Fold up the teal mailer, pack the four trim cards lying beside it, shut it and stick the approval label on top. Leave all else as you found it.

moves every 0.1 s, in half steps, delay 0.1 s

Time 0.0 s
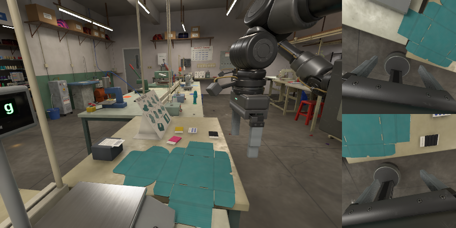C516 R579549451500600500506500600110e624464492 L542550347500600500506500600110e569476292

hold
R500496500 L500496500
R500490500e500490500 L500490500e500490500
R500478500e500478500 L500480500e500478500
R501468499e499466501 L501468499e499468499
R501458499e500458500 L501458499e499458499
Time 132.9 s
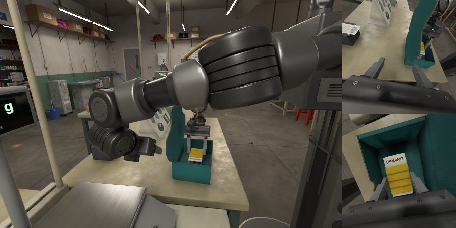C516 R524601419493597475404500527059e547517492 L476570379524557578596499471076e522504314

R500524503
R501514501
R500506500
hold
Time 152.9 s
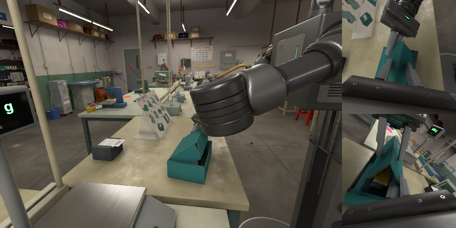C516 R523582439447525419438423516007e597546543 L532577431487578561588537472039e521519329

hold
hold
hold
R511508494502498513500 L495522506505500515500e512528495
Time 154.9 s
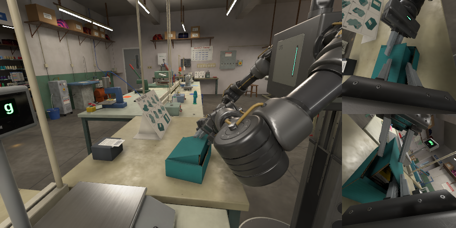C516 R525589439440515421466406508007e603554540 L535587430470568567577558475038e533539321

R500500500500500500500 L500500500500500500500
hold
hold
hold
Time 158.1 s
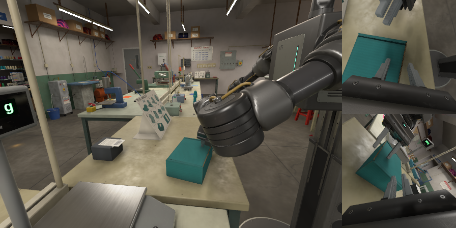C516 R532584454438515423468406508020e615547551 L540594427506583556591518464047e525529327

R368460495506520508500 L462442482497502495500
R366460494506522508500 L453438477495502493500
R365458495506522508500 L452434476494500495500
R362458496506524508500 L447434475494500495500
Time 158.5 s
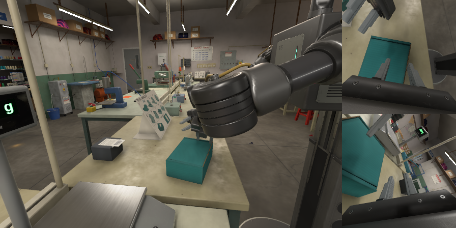C516 R506577452427514433474404508028e600548544 L533583424509583554592514463047e522519326

R359458496509524508500e416494441 L445432475495500493500
R364460494509524508500e416488439 L446434476495500493500
R365458495509522508500 L447434475495500493500
R374464495507522507500 L449436476494502495500
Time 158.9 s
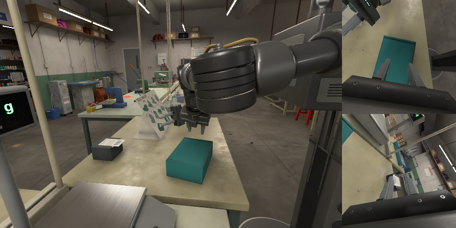C516 R476568451416512447482402507028e581547530 L521568418513585551592509463047e519505322

R378464496507522507500 L450436477494502495500
R385466497506520505500 L452440479494500495500
R391466497506518505500 L455444479495500493500
R405472496507516504500 L459450480497500495500
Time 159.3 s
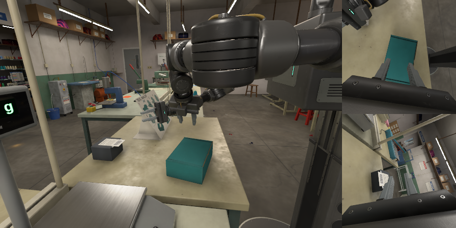C516 R456562450410510457486401505028e570544519 L513558415516586548592504462047e519497322

R415476497506516502500 L464454484496500496500
R432480498506514502500 L469460486497500497500
R448484499503510503500 L475468489497500497500
R470492500501506501500 L485482492
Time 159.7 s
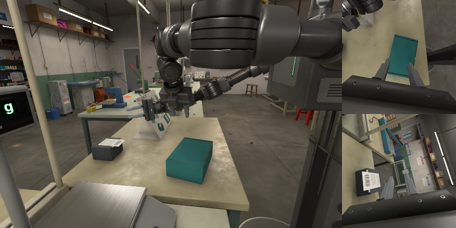C516 R439557449406509466489401503028e559539502 L505548411519586547592501462047e518489323

L494492498
R499500501
hold
hold
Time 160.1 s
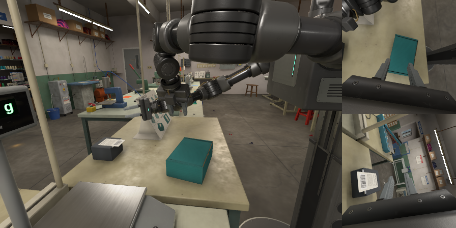C516 R438556449406509467489401503028e558538501 L504547411519587546592500462047e518488323

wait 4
R501504501 L500502500
R501512501e497508503 L500512500e500506500
R500526500e497520503 L500526500e500520500
R500538500e499536501 L500540500e500536500
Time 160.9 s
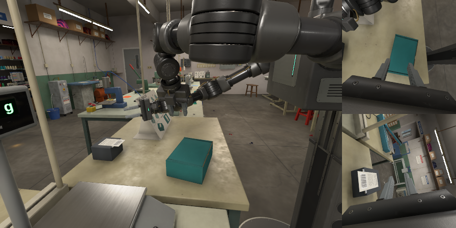C516 R438557449406509467489401503028e558539501 L504548411519587546592500462047e518489323

R500550500e501546496 L500550500e499546501
R500552500e501548496 L500552500e499548501
R500550500e500546497 L500550500e499548501
R500546500e499546499 L500546500e500546500
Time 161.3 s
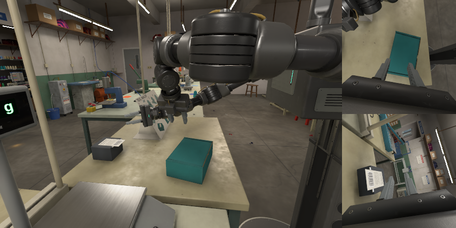C516 R438567449406509467489401503028e558549500 L504558411519587546592500462047e518499323

R500546500e500546500 L501546501e500548500
R500546500e500548500 L500546500e500548500
R500546500e500546500 L500546500e500546500
R500544500e500546500 L500546500e500544500
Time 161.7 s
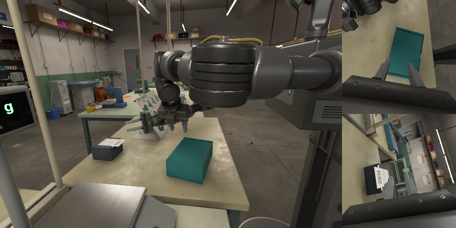C516 R438575449406509467489401503028e558556500 L504567411519587546592500462047e518506323

R500544500e500546500 L501544499e500546500
R501546499e500548500 L501546499e500548500
R501546499e500546500 L500546500e500546500
R500546500e500546500 L500546500e499544501
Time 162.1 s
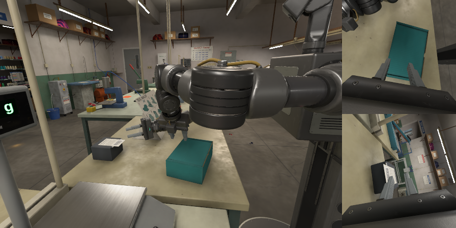C516 R438584449406509467489401503028e558565500 L504575411519587546592500462047e518515323

R501544501e500546500 L501544501e499546501
R500540500e500542503 L501540501e499542501
R500530500e499538507 L500530500e499536501
R500516500 L500516500
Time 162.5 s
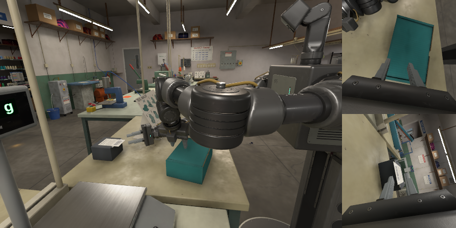C516 R438593449406509467489401503028e558573500 L504584411519587546592500462047e518524323

hold
hold
hold
hold
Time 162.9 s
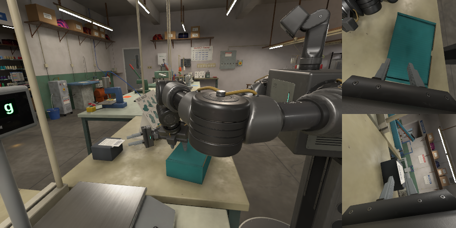C516 R438595449406509467489401503028e558576501 L505586411519587546592500462047e518526323

hold
R476500494501502501500 L500500500500500500460
R455498487 L501500499500500500460
R446498482 L501500499500500500460
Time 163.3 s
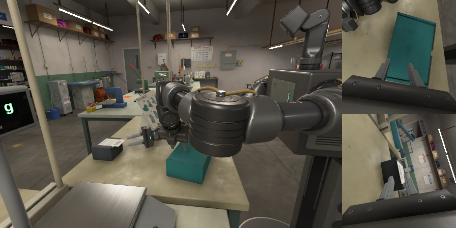C516 R435595449406509468490401502028e556575495 L505586411519587546592500462034e518526323

R457502486
R475502492
hold
hold
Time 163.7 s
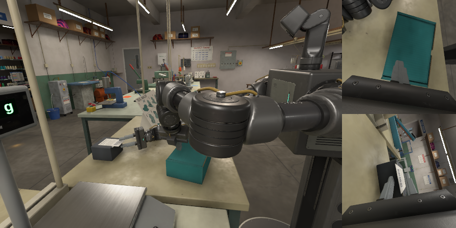C516 R428595446406509468490401502028e552571485 L504586410519587546592500462000e518526323

hold
hold
R500502500501500499472
L500500500
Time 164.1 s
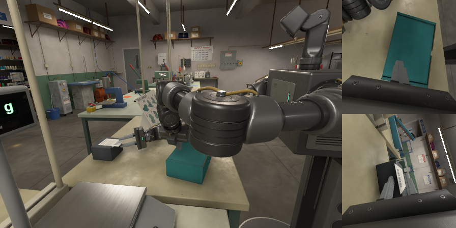C516 R428595446406509468490401502028e552571485 L505586411519587546592500462000e518526323

hold
hold
hold
R501506499500500500500
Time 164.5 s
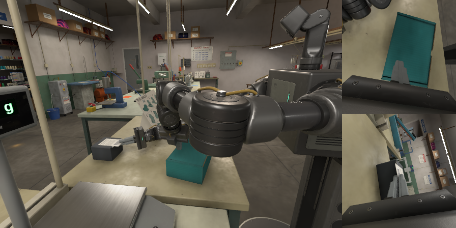C516 R428595446406509468490401502000e552571485 L505586411519587546592500462000e518526323

hold
hold
hold
R514478496
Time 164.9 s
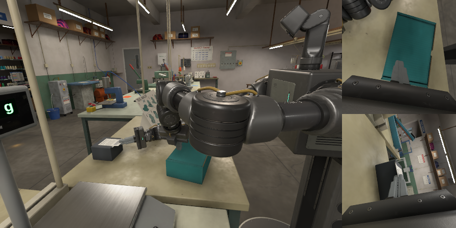C516 R428595446406508468491400502000e552571484 L505586411519587546592500462000e518526323

R529450494
R542428492
R541430493
R525454493
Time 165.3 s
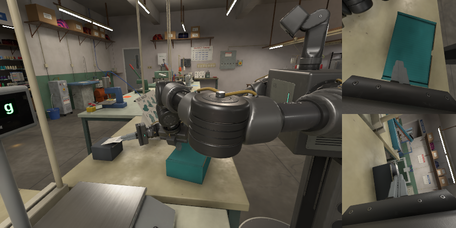C516 R433585445406509469490401502000e554571498 L505586411519587546592500462000e518526323

R510482495
hold
R500498500
hold
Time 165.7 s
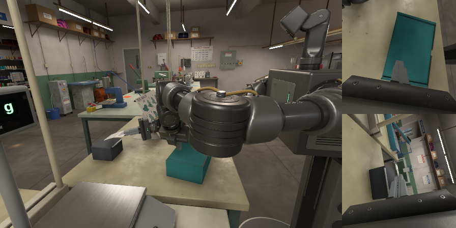C516 R435582444406509468490401502000e555570500 L504586410519587546592500462000e518526323

hold
hold
R500494500 L500494500
R500482500e499480501 L500482500e499482501
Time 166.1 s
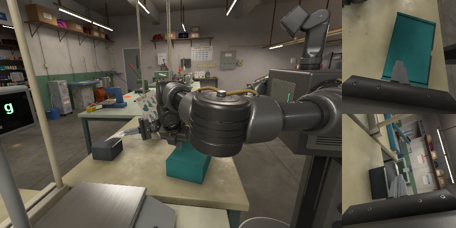C516 R436581445406509468490401502000e555570501 L504586411519587546592500462000e518526323

R500468500e499464501 L500466500e499466501
R500454500e499452501 L501454501e499454501
R503446500e499452504 L501446501e499450501
R500444500e499450504 L500444500e499450501
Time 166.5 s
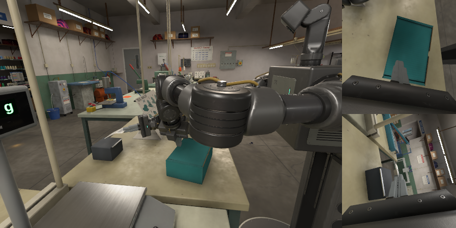C516 R435575445406509468490401502000e554562501 L505579411519587546592500462000e518518323

R500452500e500456500 L500452500e500454500
R500458500e501456499 L500458500e500456500
R500454500e500454500 L500454500e500452500
R500454500e500454500 L500454500e500456500
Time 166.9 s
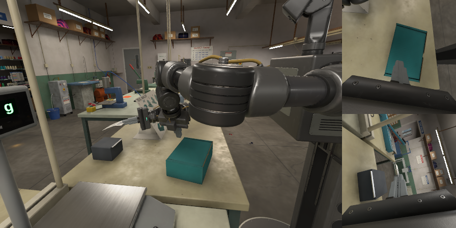C516 R435565445406509468490401502000e554553501 L504570411519587546592500462000e518509323

R501454501e500454500 L500454500e500456500
R501454501e500454500 L500454500e500454500
R500454500e500454500 L500454500e500452500
R501456499e500456500 L501456499e500456500
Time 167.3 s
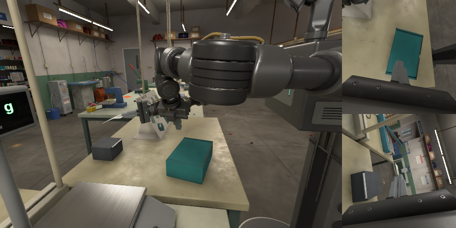C516 R435556445406509468490401502000e554544501 L504561411519587546592500462000e518500323

R501454499e500454500 L500454500e500456500
R500454500e500454500 L500454500e499454501
R500454500e500456500 L501454501e499454501
R500458500e500458500 L501458501e500458500
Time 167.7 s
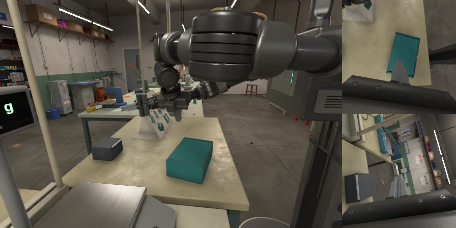C516 R436548445406509468490401502000e554538501 L504553411519587546592500462000e518494323

R500462500e501460499 L500462500e500460500
R500470500e501464496 L500472500e500466500
R500484500e501476496 L500484500
Re501492499
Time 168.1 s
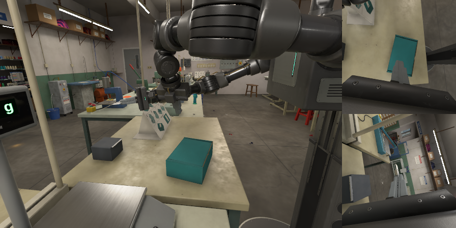C516 R435540445406509468490401502000e554529501 L504545411519587546592500462000e518485323

hold
R500498500
hold
hold
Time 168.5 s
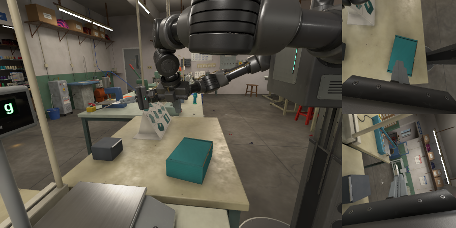C516 R435540445406509468490401502000e554529501 L504545411519587546592500462000e518485323

R545514489500502500500 L501516499
R588532479500506500500 L501536499500502500500
R622550471500508500500 L501552499
R624546471500508500500 L501552501
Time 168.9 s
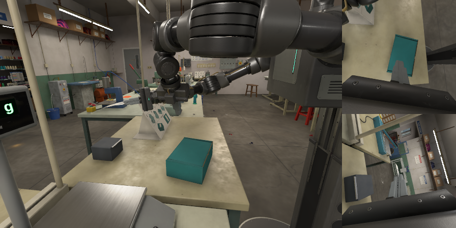C516 R443543443405510470489401502000e558533505 L504548410519587546592500462000e518487323

R633552468500508500500 L501554501
R634552466499508501500e557566511 L501554499
R638556465499508501500e559568496 L500554497
R640554466500508500500e560570481 L499554499
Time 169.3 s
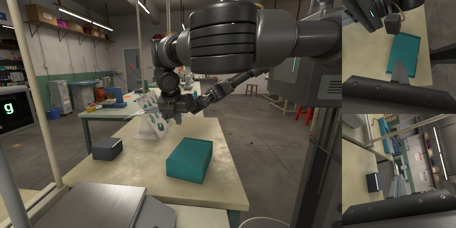C516 R468553437404509475490401502000e569546510 L505559411519587546592500461000e518493324

R638554468500508500500e565576466 L500552500
R635552468500510500500e571580453 L500550500
R633552468499510501500e577580443 L501548499
R628550467499510501500e587576441 L501546499500502500500
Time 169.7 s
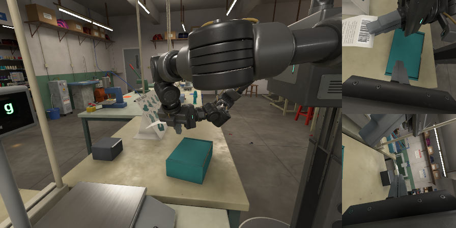C516 R497564430402510480489401503000e585564503 L504570410519587546592500461000e519500324

R620548470499508501500e608578438 L500540500
R613546472500508500500e632578435 L500536500
R596552479501508501500e638566441 L500532500
R577556483501508501500e612544455 L501524501
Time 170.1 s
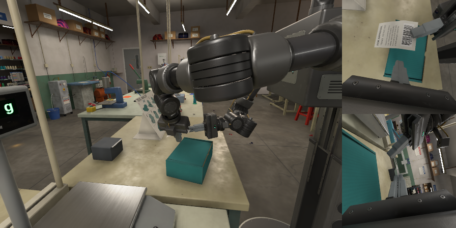C516 R520573425402510485490401504000e608578492 L504578410520587546592500460000e519504325

R554564487 L500516500
R534562492
R514552496
R506540500 L500500500
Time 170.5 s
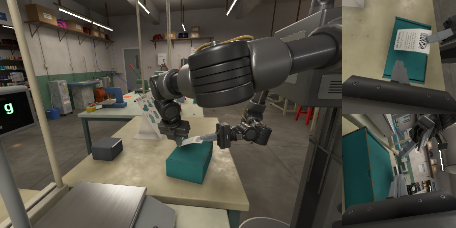C516 R530585423401509488490401503000e619581488 L504581410520587546592500460000e519506326

R501522501
hold
R500500500
hold
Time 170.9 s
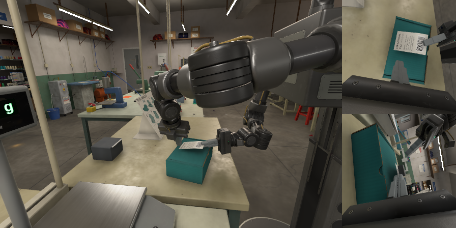C516 R530589423401509488490401503000e619581488 L505581410520587546592500460000e519506326

hold
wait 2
R500498500
hold
R500498500
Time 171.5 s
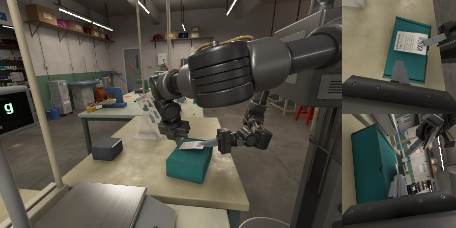C516 R530589423401509488490401503000e619581488 L505581410520587546592500460000e519506326

hold
hold
L517506541
L535516581
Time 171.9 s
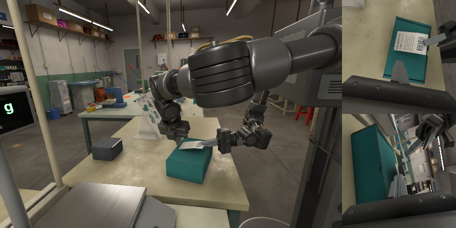C516 R530589423401509488490401504000e619581488 L504581410520587546592500460000e519506326

L545530606
L540542600
L528548568
L516552533
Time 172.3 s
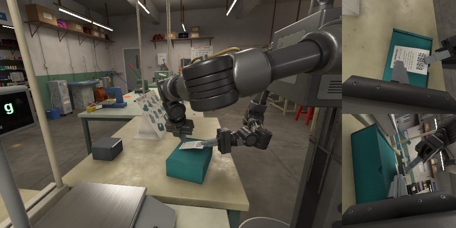C516 R530589423401509488490401504000e619581488 L512587430520587546592500460000e518513342

L505540510
L500526503
hold
hold
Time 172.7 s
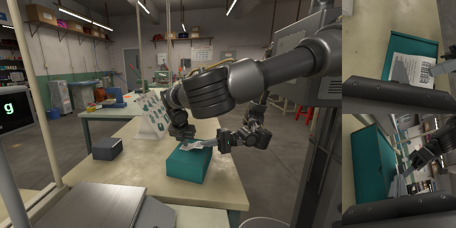C516 R530589423401509488490401503000e619581488 L513593432520586546592500460000e518516344

R501494499499500501516
R501490499
hold
R508494499 L500510500
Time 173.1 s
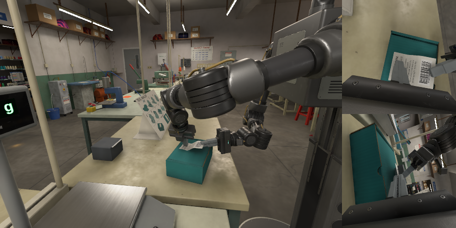C516 R530588423401509488491401504015e619581488 L513593432520586546592500460000e518516344

R537494506e537506506
R572486515e573508514 L500508500
R583478542 L500500500
R572472566 L500488500
